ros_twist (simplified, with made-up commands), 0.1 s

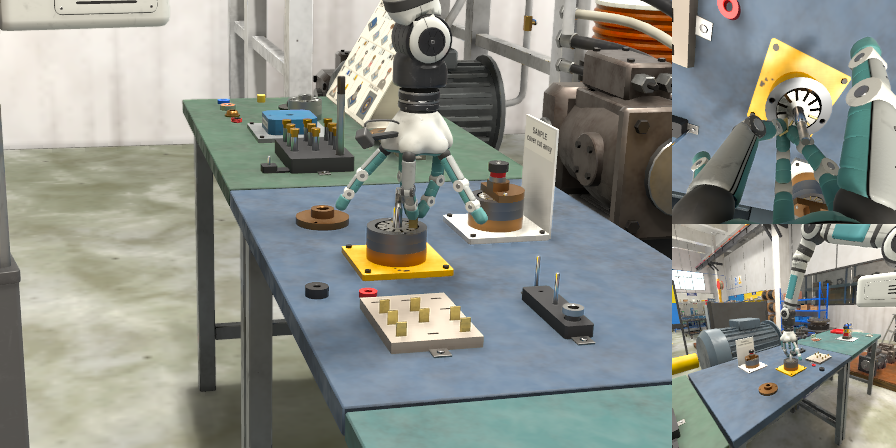R 548 -45 89, 0 0 -100, 67 74 0, 3, tips 0 -9 146, 102 -33 138, 6 7 147, -7 7 147, -105 -34 136. Base. Camera -222 -1446 542, 40 87 -29, 91 -41 2

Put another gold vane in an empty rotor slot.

twist: {linear: {x: 0.002, y: -0.002, z: -0.033}, angular: {x: 0.00, y: 0.00, z: 0.00}}
gripper: {position: 0.000}
thumb: {thumb_x: 0.000, thumb_y: 0.000, thumb_z: 0.000}
index: {index_x: 0.000, index_y: 0.000, index_z: 0.000}
middle: {middle_x: 0.000, middle_y: 0.000, middle_z: 0.000}
ring: {ring_x: 0.000, ring_y: 0.000, ring_z: 0.000}
little: {little_x: 0.000, little_y: 0.000, little_z: 0.000}
cmd_vel: {linear: {x: 0.000, y: 0.000}, angular: {z: 0.00}}
